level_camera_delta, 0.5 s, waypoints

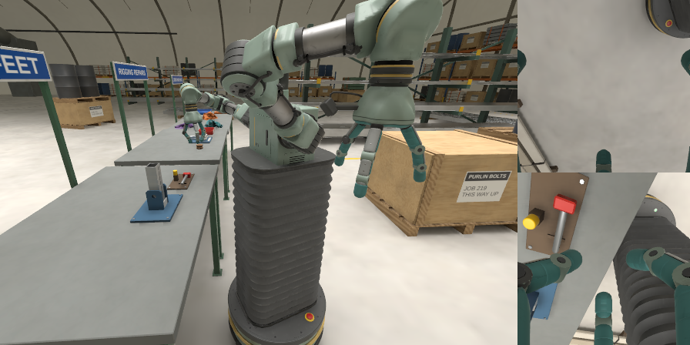R -326 301 1225, 9 99 -8, 99 -10 -9, 48, tips 0 -31 147, 28 16 147, -28 16 146. L 206 157 400, 0 100 0, -42 0 91, 142, tips 0 82 147, 71 -41 147, -71 -41 147. Base. Camera 516, 0 37 93, 100 -1 0

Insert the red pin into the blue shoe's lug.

R466565491492583492488t500503499i496497499m503498499 L500500500 B500500500
